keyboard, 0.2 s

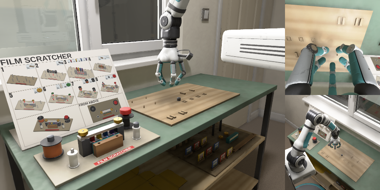R 112 224 910, -1 100 -1, -99 0 16, 41, tips 0 -29 146, 28 -9 146, 17 23 147, -17 23 147, -28 -9 146. Base. Camera 1103, -1 29 96, 100 2 0

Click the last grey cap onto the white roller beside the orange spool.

> d30 f32 w37 q2
